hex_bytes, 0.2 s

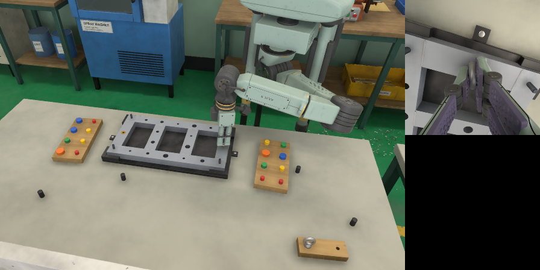R 78 740 829, 0 100 0, 11 0 -99, 7. Base. Camera 806, 0 66 76, 100 -1 0

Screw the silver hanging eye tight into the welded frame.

7FE7FF7F4808804775A55800800800
